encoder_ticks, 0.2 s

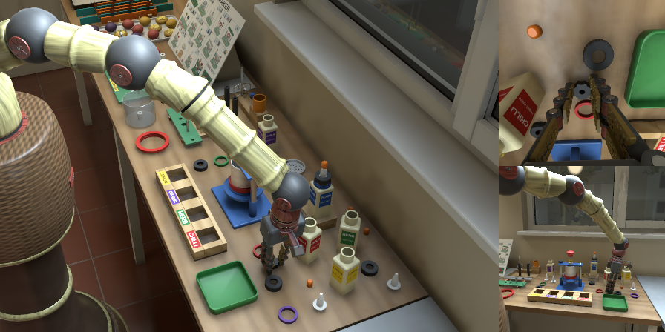R joints 27 65 18 47 9 58 -139, 710 -304 877, -6 18 -98, -96 -29 1, 25. Torso joints 378. Base. Camera 516 -1274 2001, 10 76 -64, 99 -12 1
2355,2790,2250,2583,2151,2705,462,25,378,0,0,2048

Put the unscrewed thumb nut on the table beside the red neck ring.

2355,2790,2250,2583,2151,2704,463,40,378,0,0,2048
